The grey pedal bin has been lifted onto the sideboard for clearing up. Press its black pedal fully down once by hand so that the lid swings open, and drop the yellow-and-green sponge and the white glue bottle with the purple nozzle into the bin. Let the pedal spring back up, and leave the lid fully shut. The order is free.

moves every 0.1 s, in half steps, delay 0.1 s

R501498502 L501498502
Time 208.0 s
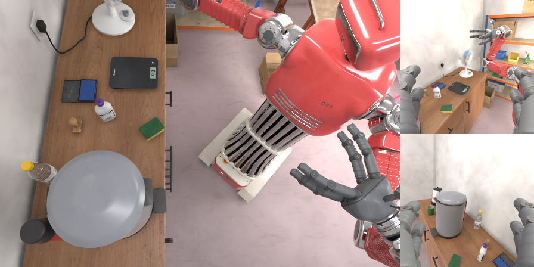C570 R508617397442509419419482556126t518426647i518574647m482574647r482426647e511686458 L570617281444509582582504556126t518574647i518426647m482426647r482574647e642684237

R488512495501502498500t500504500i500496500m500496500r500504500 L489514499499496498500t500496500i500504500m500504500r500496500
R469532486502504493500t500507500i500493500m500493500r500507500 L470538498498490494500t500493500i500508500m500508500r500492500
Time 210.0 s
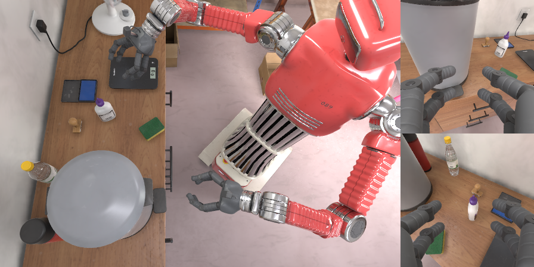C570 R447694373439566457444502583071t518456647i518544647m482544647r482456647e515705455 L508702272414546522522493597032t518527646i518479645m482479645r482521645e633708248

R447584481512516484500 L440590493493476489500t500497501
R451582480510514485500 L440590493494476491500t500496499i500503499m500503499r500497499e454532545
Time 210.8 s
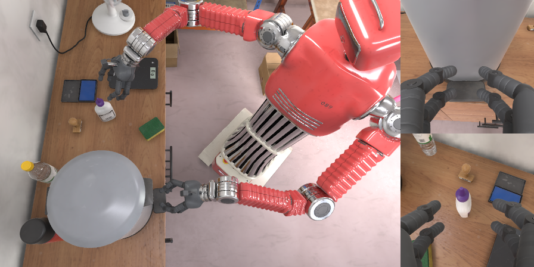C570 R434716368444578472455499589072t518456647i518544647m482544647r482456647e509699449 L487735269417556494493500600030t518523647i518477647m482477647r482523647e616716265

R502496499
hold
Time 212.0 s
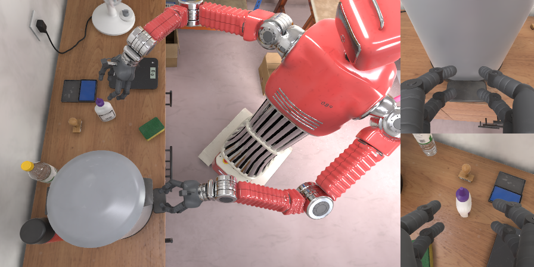C570 R434716368444578472455500590072t518456647i518544647m482544647r482456647e509699449 L487735269417556494493500600030t518523647i518477647m482477647r482523647e616716265

R477538485 L477536500
R470554479 L475544499
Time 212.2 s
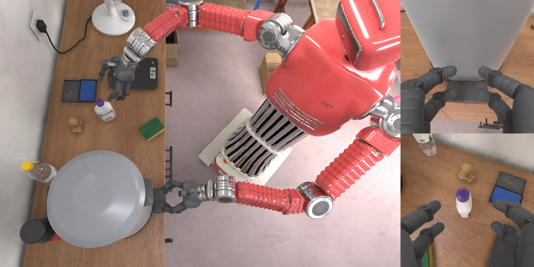C570 R432719367444578472455500590072t518456647i518544647m482544647r482456647e508701447 L485738269417556494493500600030t518523647i518477647m482477647r482523647e614716267

R471560477 L481540499
R476566480 L491534498
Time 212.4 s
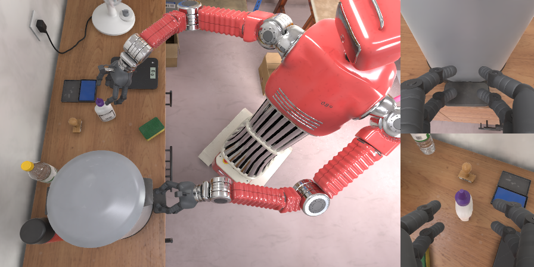C570 R430723365444578472455500590072t518456647i518544647m482544647r482456647e508703445 L483742269417556494493500600030t518523647i518477647m482477647r482523647e613717268

R479562485t500502500i500498500m500498500r500502500e506536476 L496528501
R487558489t500505500i500495500m500495500r500505500e507534479 L501528502
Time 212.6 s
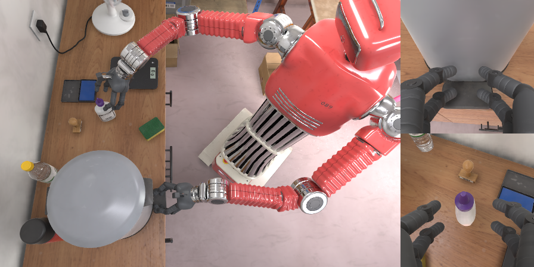C570 R426732363444578472455500590072t518456647i518544647m482544647r482456647e508708441 L482746268417556494493500600030t518523647i518477647m482477647r482523647e612718270

R490548492t500505500 L501528502
R495540495t500505500i500495500m500495500r500505500 L502532499
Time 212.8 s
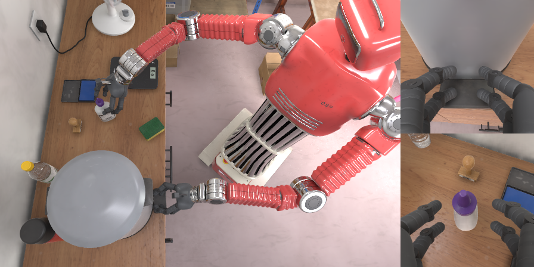C570 R425739361444578472455500590066t518459647i518541647m482541647r482459647e509711439 L481748269417555494493500600030t518523647i518477647m482477647r482522647e612718270

R495534497t500505499i500492499m500492499r500508499 L502544499
R495520497t500515498i500478496m500478496r500522496 L502554499
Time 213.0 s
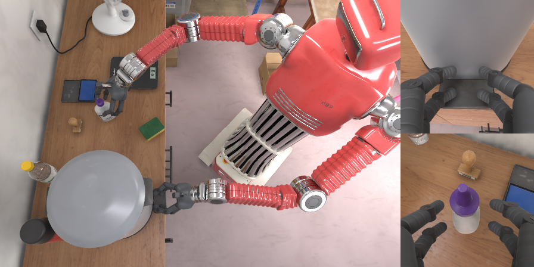C570 R425743361444578472455500590060t518462647i518538647m482538647r482462647e509712438 L481749269416554494493500600030t518523647i518477647m482476646r482522646e612719271

Rt500504500i500495500m500495500r500505500 L501558498
Rt500496501i500507501m500507501r500493501 L503550497m500501501r500502501
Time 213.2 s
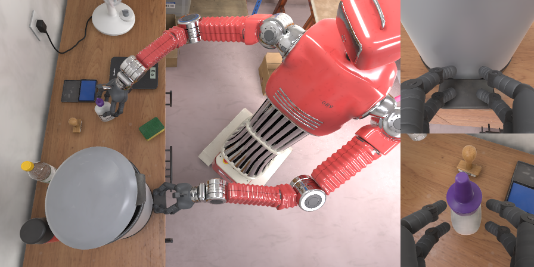C570 R424744361444578472455500590040t518470645i518526645m482526645r482474645e510713438 L481752269416554494493500600030t518523647i518477647m482476646r482522646e612720272

Ri500512502r500488502
Ri500507500 Lm500501501
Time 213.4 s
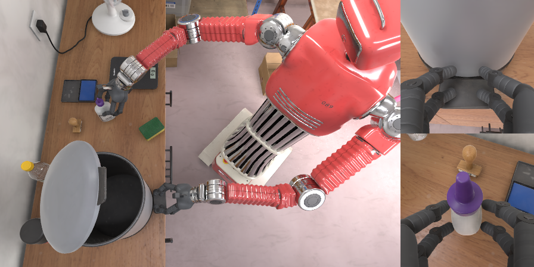C570 R424744361444578472455500590051t518466647i518533646m482533646r482467646e510713438 L481754269416555494493500600030t518523647i518477647m482477646r482523646e612720272

Ri500502500r500498500
Rm500501500
